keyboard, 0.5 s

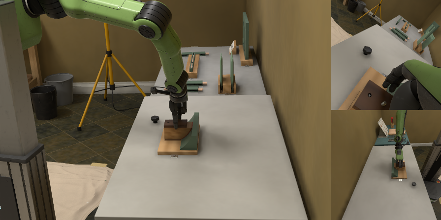R 7 688 1612, 0 100 0, 9 0 100, 66, tips 15 6 124, 24 87 126, 7 87 125, -10 40 65. Base. Camera 771, -2 37 93, 100 5 0

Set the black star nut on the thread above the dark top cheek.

> r29 w1
